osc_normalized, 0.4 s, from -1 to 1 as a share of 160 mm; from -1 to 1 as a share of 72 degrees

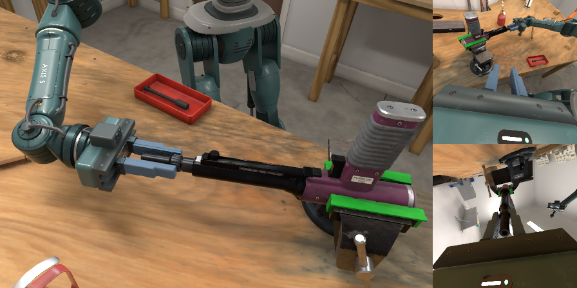R 546 -472 129, 65 76 1, -76 65 0, 24. L 538 -12 320, 5 -84 -54, -100 -5 -1, 24. Base. Camera 869 -603 514, -60 39 -70, 49 87 6

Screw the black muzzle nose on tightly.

[0.006, -0.001, -0.002, 0.429, 0.497, 0.012, 0.99, 0.000, 0.000, 0.000, 0.000, 0.000, 0.000, 0.56, 0.000, 0.000, 0.000]
